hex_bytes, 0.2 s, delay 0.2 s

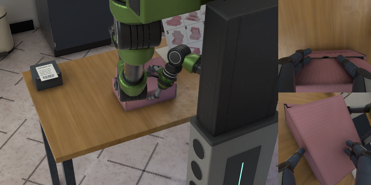R 36 1119 1489, -46 67 59, 5 -64 77, 106, tips 0 -62 146, 12 63 147, -12 60 147. L -29 1116 1604, -4 99 13, 96 0 27, 67, tips 0 42 145, 12 -42 146, -12 -43 146. Base. Camera 2009, -1 62 79, 100 1 0

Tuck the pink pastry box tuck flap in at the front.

7EB7FE82D8B482B82B2BE8007F47FE80080080080080E8018207FB7F580080080074D800800800800800800800800800800800800
